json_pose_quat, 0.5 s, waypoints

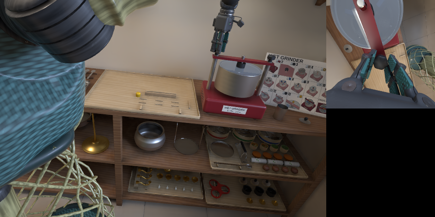R 849 -173 317, 0 0 -100, -100 1 0, 33. Base. Camera -118 -574 581, 69 49 -54, 63 -77 10
{"arm": {"position": [0.849, -0.173, 0.317], "rotation": [0.000, 0.702, -0.712, 0.002], "gripper": 0.033}, "base": [0.000, 0.000, 0.000]}

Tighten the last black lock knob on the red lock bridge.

{"arm": {"position": [0.847, -0.172, 0.316], "rotation": [0.003, 0.640, -0.769, -0.002], "gripper": 0.000}}
